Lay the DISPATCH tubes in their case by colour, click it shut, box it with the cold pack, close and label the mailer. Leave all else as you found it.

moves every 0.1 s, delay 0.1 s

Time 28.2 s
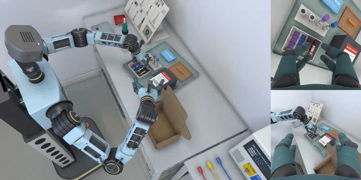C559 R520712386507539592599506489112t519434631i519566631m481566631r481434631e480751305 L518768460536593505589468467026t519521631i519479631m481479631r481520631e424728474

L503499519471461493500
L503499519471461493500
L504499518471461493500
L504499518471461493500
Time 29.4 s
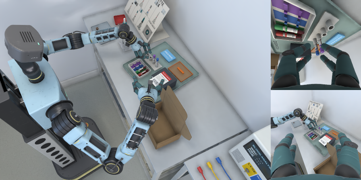C559 R519712386507539592599507489112t519434631i519566631m481566631r481434631e480751305 L523767476565575486535488593026t519521631i519479631m481479631r481520631e412743480

L501499509485480496500
L500499505491488497500
hold
hold
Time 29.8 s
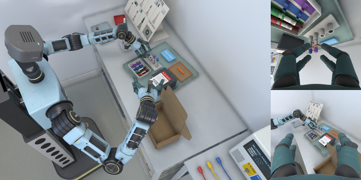C559 R519712386507539592599506489112t519434631i519566631m481566631r481434631e480751305 L524767478570571488518500598026t519521631i519479631m481479631r481520631e411745480

hold
L499500500500500500500
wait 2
L503504499
L508509498
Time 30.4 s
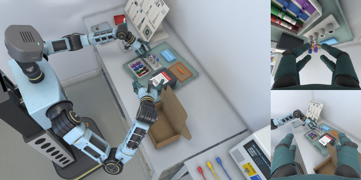C559 R519712386507539592599506489112t519434631i519566631m481566631r481434631e480751305 L524767478570571488517500599026t519521631i519479631m481479631r481520631e411745479

L513514497
L515517496
L514516497
L512514497
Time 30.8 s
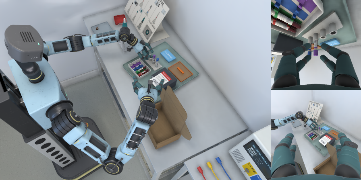C559 R520712386507539592599506489112t519434631i519566631m481566631r481434631e480751305 L529772477570571488517500598026t519521631i519479631m481479631r481520631e415744476

L508508498
hold
hold
hold
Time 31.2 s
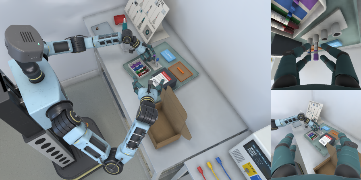C559 R519712386507539592599506489112t519434631i519566631m481566631r481434631e480751305 L531775477570571488517500599026t519521631i519479631m481479631r481520631e417744474

hold
L498500501t500496500i500505500m500504500r500496500
L498500501500499501500
Lt500496500i500505500m500504500r500496500
Lt500496500i500505500m500504500r500496500
L498499501500500500500t500496500i500505500m500504500r500496500
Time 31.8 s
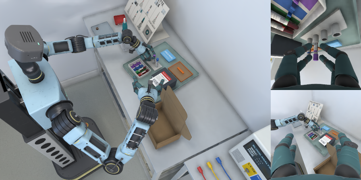C559 R519712386507539592599506489112t519434631i519566631m481566631r481434631e480751305 L531775477569571488516500599016t519517631i519484631m481483631r481516631e417743474

Lt500496500i500505500m500504500r500496500
Lt500496500i500505500m500504500r500496500
Lt500496500i500505500m500499500r500501500
Lt500496501i500505500m500499500r500501500
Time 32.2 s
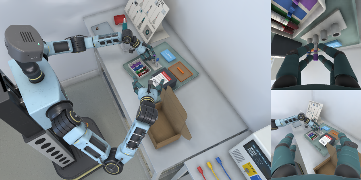C559 R519712386507539592599506489112t519434631i519566631m481566631r481434631e480751305 L531775477569571488517500599006t519512631i519490631m481486631r481514631e417743474

Lt500496501i500505500
Lt500495500i500504500
Lt500498499i500503499m500504499r500496499
Lt500494497i500510496m500511497r500489497
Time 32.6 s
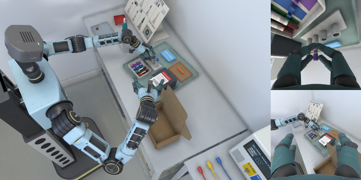C559 R519712386507539592599506489112t519434631i519566631m481566631r481434631e480751305 L531775477569571488517500599000t519507632i519494632m481485631r481515631e417743474

Lt500496498i500506497m500507498r500493498
Lm500506498
L499498500
L499490500
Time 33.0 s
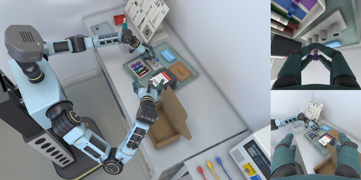C559 R519712386507539592599506489112t519434631i519566631m481566631r481434631e480751305 L531775477569571488517500599000t519507631i519494631m481486631r481513631e417743474

L499480500
L497465499502503500500t500497499
L495456499505508501500
L490464498513517503500
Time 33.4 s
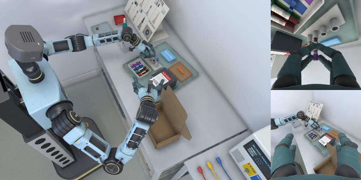C559 R520712386507539592599507489112t519434631i519566631m481566631r481434631e480751305 L531767477569572488519498598000t519507631i519494631m481486631r481513631e417740476

L486480497520527505500t500497499
L482496497525534506500t500498499i500504498
L481504497527538507500
L480506496528539507500
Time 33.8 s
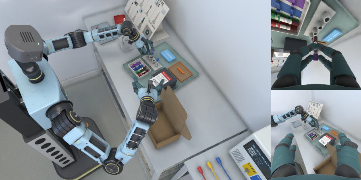C559 R519712386507539592599507489112t519434631i519566631m481566631r481434631e480751305 L526763476561578485549478585000t519507631i519494631m481486631r481513631e418735478

L480507495529540507500
L480507495529540507500
L480508496529540507500
L480508496529539507500
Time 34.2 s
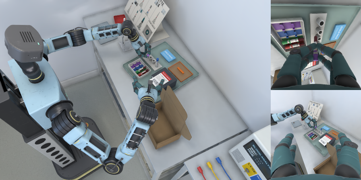C559 R519712386507539592599506489112t519434631i519566631m481566631r481434631e480751305 L520765475549587488580462547000t519507631i519494631m481486631r481513631e418732479

L480507496529539507500e500497501
L479508495529539507500
L479508495529540507500
L479508495529540508500
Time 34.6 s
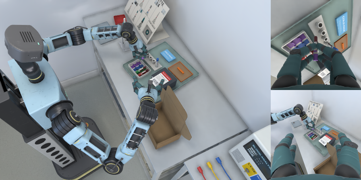C559 R519712386507539592599506489112t519434631i519566631m481566631r481434631e480751305 L514768473539592498592461497000t519507631i519494631m481486631r481513631e417732480

L480508495529539508500
L480507495529539508500
L480508494528539507500
L480508495527537507500
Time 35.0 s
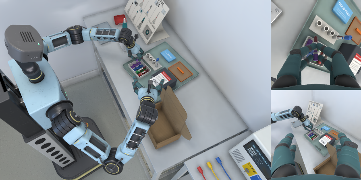C559 R520712386507539592599507489112t519434631i519566631m481566631r481434631e480751305 L508771472534593513582477448000t519507631i519494631m481486631r481513631e415731483

L481508495524534506500
L485506497520527505500t500498499
L489504497514520504500
L493502499508512503500i500503498
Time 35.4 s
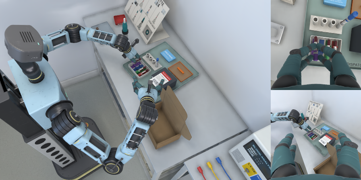C559 R519712386507539592599506489112t519434631i519566631m481566631r481434631e480751305 L504773471535591524562497421000t519507631i519495631m481486631r481513631e413730485

hold
hold
hold
hold
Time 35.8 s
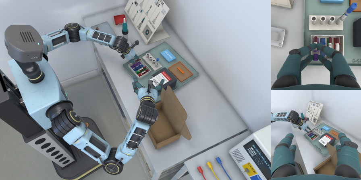C559 R519712386507539592599506489112t519434631i519566631m481566631r481434631e480751305 L503773471535591525557500418000t519507631i519494631m481486631r481513631e412730486

L498504500500500499500
L498509500
L498516500
L499519500
L499518500
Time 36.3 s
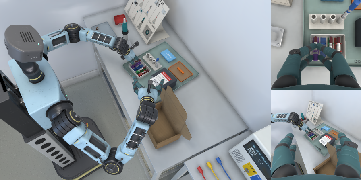C559 R519712386507539592599506489112t519434631i519566631m481566631r481434631e480751305 L503777471535590525557500418000t519507631i519494630m481486631r481513631e412731486

L499514500
L499509500
hold
hold
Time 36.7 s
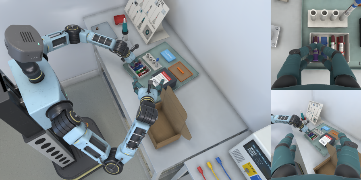C559 R519712386507539592599506489112t519434631i519566631m481566631r481434631e480751305 L503781471535590525557500418000t519507631i519494630m481486631r481513631e412733485

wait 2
L498499500t500500499i500502499m500505498r500496498
L498497500t500506500i500494500m500500499r500500499
L498492500t500513501i500486501m500495500r500506500
L499484500t500513501i500485501m500493500r500507500
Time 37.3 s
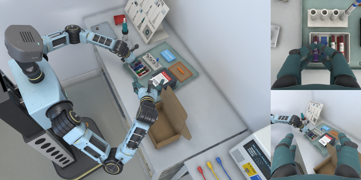C559 R519712386507539592599506489112t519434631i519566631m481566631r481434631e480751305 L503781471535590525557500418003t519511631i519492630m481485631r481514631e412733485

L500471500498497499500r500507500
L502461500495492498500r500504500
L507465501487482497500m500499500
L511477501480473495500
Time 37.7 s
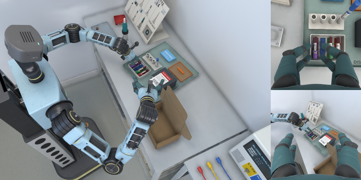C559 R519712386507539592599506489112t519434631i519566631m481566631r481434631e480751305 L503772471535591524561497421026t519522631i519479631m481479631r481521631e413729486

L515489502474466494500t500499500
L516495502472463493500i500501500
L516497502471462493500
L515498502471461493500
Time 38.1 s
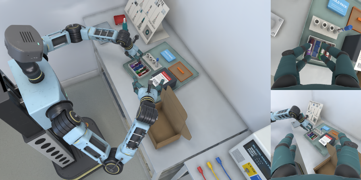C559 R520712386507539592599507489112t519434631i519566631m481566631r481434631e480751305 L508768471534593511583475450026t519521631i519479631m481479631r481521631e416730483

L515498501471461493500
L516499501471461493500
L515500501471461493500
L516499501471461492500
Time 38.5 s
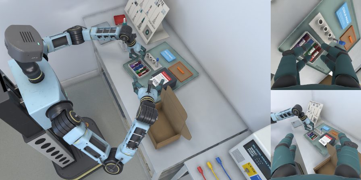C559 R519712386507539592599506489112t519434631i519566631m481566631r481434631e480751305 L513768471539592497592461499025t519521631i519479631m481479631r481521631e417732480

L515499502471461492500
L515499502471461492500e499516494
L515499501471461493500
L515499501471461493500
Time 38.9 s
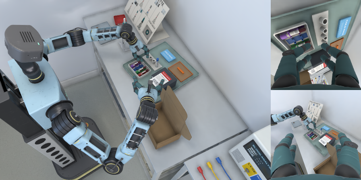C559 R519712386507539592599506489112t519434631i519566631m481566631r481434631e480751305 L519768471550586487579462548025t519521631i519479631m481479631r481521631e416737479

L515499500471461493500
L515499501471461493500
L514499501472463493500
L513499501475466494500
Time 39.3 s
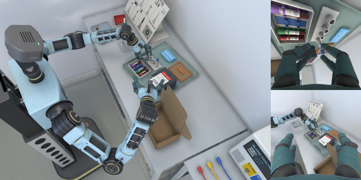C559 R519712386507539592599506489112t519434631i519566631m481566631r481434631e480751305 L524767471561578485548479585025t519521631i519479631m481479631r481521631e416741477

L510499500480473495500
L507499499485480496500
L504499499491488497500
L501499500
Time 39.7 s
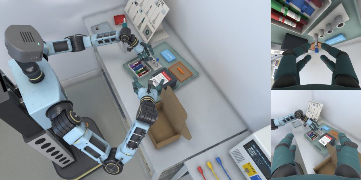C559 R519712386507539592599506489112t519434631i519566631m481566631r481434631e480751305 L528767471569572487520498598025t519521631i519479631m481479631r481521631e415744475

hold
hold
hold
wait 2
L503504500
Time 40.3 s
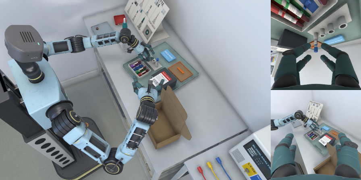C559 R519712386507539592599506489112t519434631i519566631m481566631r481434631e480751305 L529767471570570488517500599025t519521631i519479631m481479631r481521631e415745475

L508510499
L513515498
L516517497
L515516497500499500500
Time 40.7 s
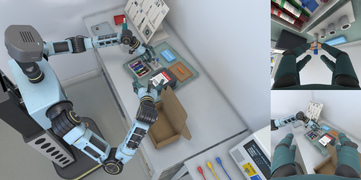C559 R519712386507539592599506489112t519434631i519566631m481566631r481434631e480751305 L532771471570571488517500598025t519521631i519479631m481479631r481521631e418744472

L513513497
L508509498
hold
L500501500
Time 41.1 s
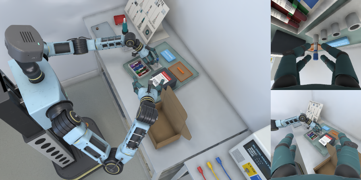C559 R520712386507539592599506489112t519434631i519566631m481566631r481434631e480751305 L536775470570571488517500599025t519521631i519479631m481479631r481521631e421742469

hold
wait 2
L498499500500501500500t500494500i500506500m500505500r500495500
hold
Lt500494500i500506500m500505500r500495500
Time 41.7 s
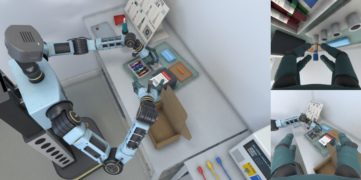C559 R519712386507539592599506489112t519434631i519566631m481566631r481434631e480751305 L536775470570571488517500599017t519517632i519483631m481482631r481518631e421742469

Lt500494500i500506500m500505500r500495500
Lt500494500i500506500m500505500r500495500
Lt500494500i500506500m500505500r500495500
Lt500494500i500506500m500501500r500500499
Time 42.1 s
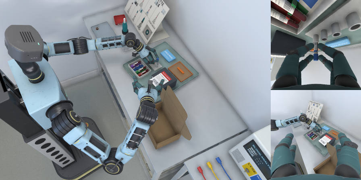C559 R519712386507539592599506489112t519434631i519566631m481566631r481434631e480751305 L536775470570571488517500598004t519510632i519490631m481486632r481514632e421742469

Lt500495500i500506500r500501500
Lt500498498i500504498m500506498r500494498
Lt500495496i500509495m500512495r500487496
Lt500498498i500504497m500507497r500493498
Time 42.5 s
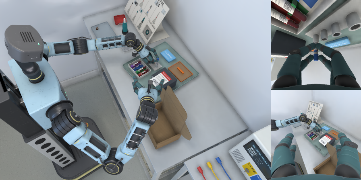C559 R519712386507539592599507489112t519434631i519566631m481566631r481434631e480751305 L536775470570571488517500598000t519506630i519494631m481487631r481514631e421742469

Lr500494498
Li500502499m500506498
hold
L498497500
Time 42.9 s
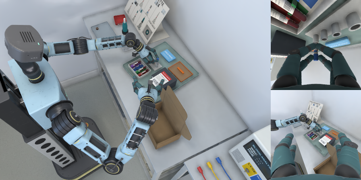C559 R519712386507539592599506489112t519434631i519566631m481566631r481434631e480751305 L536775470570571488517500598000t519506630i519493630m481487631r481514631e421742469

L498490500
L498479500500501500500
L497465500502503501500
L494456500506508502500
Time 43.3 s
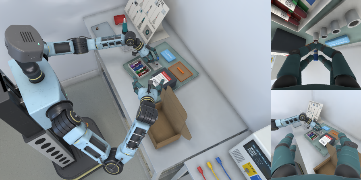C559 R520712386507539592599506489112t519434631i519566631m481566631r481434631e480751305 L536770470569571487518500598000t519506630i519493630m481487631r481514631e422740470

L490465499514517503500
L485481497521526505500
L481497497527533506500
L480504497529537507500
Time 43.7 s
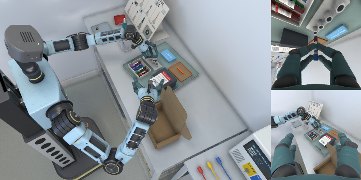C559 R519712386507539592599506489112t519434631i519566631m481566631r481434631e480751305 L532762469563576486540483590000t519506630i519493630m481487631r481514631e422735472

L479507496530538507500
L479508496530538507500
L479508496531538507500
L479508496531538507500
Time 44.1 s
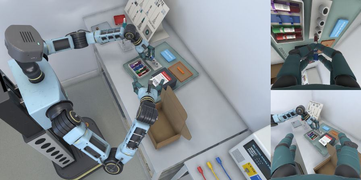C559 R519712386507539592599507489112t519434631i519566631m481566631r481434631e480751305 L526765468553584490573462557000t519506630i519493630m481487631r481514631e422733474

L479508496531538508500e499497502
L479509495531538508500
L479509496531538508500
L479509496531538507500
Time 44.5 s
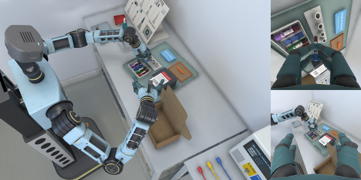C559 R520712386507539592599507489112t519434631i519566631m481566631r481434631e480751305 L520768467543590500590457509000t519506630i519493630m481487631r481514631e421732476

L478508495530539507500
L478509495530538508500
L478509495530538508500
L478509496531538508500
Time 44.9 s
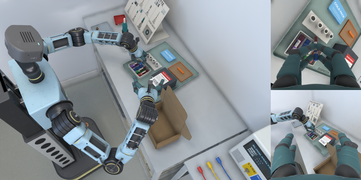C559 R519712386507539592599506489112t519434631i519566631m481566631r481434631e480751305 L514771466539591513586469459000t519506630i519493630m481487631r481514631e419731479

L479509496529536507500
L481508496527533506500
L484507496521526505500
L488505498516519504500
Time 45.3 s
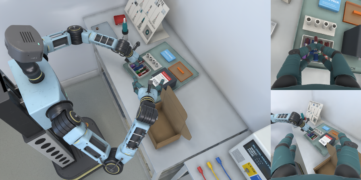C559 R519712386507539592599507489112t519434631i519566631m481566631r481434631e480751305 L508773465541587526565492425000t519506630i519493630m481487631r481514631e416730483

L492503499509512503500
hold
hold
hold
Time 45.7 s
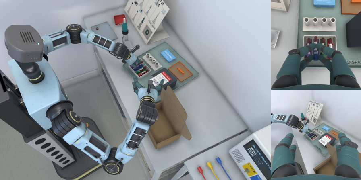C559 R519712386507539592599507489112t519434631i519566631m481566631r481434631e480751305 L506774465541586529557500418000t519506630i519493630m481487631r481514631e415730484

L499499500
hold
L499500500
L499504500
L499509499500499499500
L500515499
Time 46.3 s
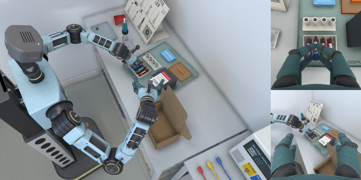C559 R519712386507539592599506489112t519434631i519566631m481566631r481434631e480751305 L506775465541586529557500418000t519506630i519493630m481487631r481514631e415730483

L500518499
L500518500
L499515500
hold
